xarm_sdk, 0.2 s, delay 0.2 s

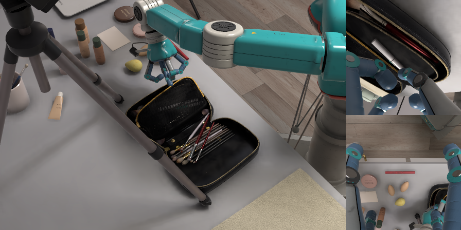R 477 -77 247, 0 0 -100, 0 100 0, 126, tips 0 -73 123, 72 0 123, 0 72 123, -72 0 123. L 527 191 70, -32 45 -84, 48 -69 -55, 5, tips 0 -1 123, 19 0 91, 0 -20 91, -19 0 91. Camera 261 1191 1175, 16 -62 -77, -98 -20 -5
right.set_servo_cartesian([476.9, -76.9, 247.5, 180.0, -0.1, -179.9])
right.set_gripper_position(850)
right.move_thumb(0.0, -72.5, 123.2)
right.move_index(72.4, 0.0, 123.3)
right.move_middle(0.0, 72.4, 123.3)
right.move_ring(-72.4, 0.0, 123.3)
left.set_servo_cartesian([527.2, 190.6, 70.3, -146.9, 0.1, 35.2])
left.set_gripper_position(35)
left.move_thumb(0.0, -1.0, 122.8)
left.move_index(19.4, 0.0, 90.9)
left.move_middle(0.0, -19.5, 90.7)
left.move_ring(-19.4, 0.0, 90.9)

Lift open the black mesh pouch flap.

right.set_servo_cartesian([477.0, -76.9, 247.5, 180.0, -0.1, -179.9])
left.set_servo_cartesian([525.8, 192.7, 75.9, -146.9, 0.1, 35.2])
left.set_gripper_position(41)
left.move_thumb(0.0, -0.8, 122.9)
left.move_index(19.0, 0.0, 91.1)
left.move_middle(0.0, -19.3, 91.0)
left.move_ring(-19.0, 0.0, 91.1)
